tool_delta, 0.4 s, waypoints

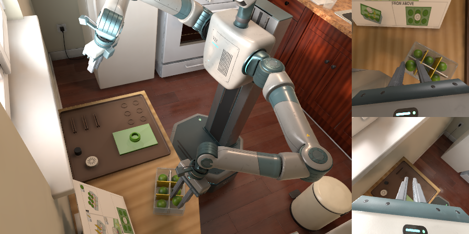R -254 677 814, -37 90 22, 50 -1 86, 17. L 109 956 405, -29 93 -21, -59 0 81, 38. Base. Camera 1041, 8 75 65, 99 -11 0

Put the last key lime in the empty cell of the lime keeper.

R500500500500500500500 L499500502500501501498 B500500499
